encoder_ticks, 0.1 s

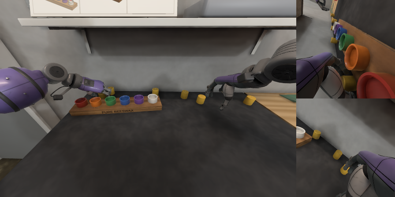R joints 140 73 -89 118 -109 68 -135, 552 -275 96, 8 0 -100, 99 8 8, 65, tips 15 6 124, 24 87 125, 6 86 125, -10 41 66. L joints 119 55 -78 78 107 -49 -81, 692 263 31, 58 8 -81, -13 99 0, 50, tips 15 -14 125, 23 -79 125, 6 -79 125, -10 -40 66. Torso joints 237. Base. Head 0 35. Camera 223 0 335, 82 0 -57, 0 -100 0
3640,2880,1035,3394,804,2826,508,65,15,6,124,24,87,125,6,86,125,-10,41,66,3403,2678,1165,2935,3263,1488,1129,50,15,-14,125,23,-79,125,6,-79,125,-10,-40,66,237,0,0,2048,2049,2447

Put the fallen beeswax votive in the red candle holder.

3640,2880,1034,3394,804,2826,508,65,15,7,124,24,86,125,6,86,125,-10,41,66,3403,2678,1165,2935,3263,1488,1130,42,15,-19,125,23,-74,125,6,-74,125,-10,-41,66,237,0,0,2048,2049,2447
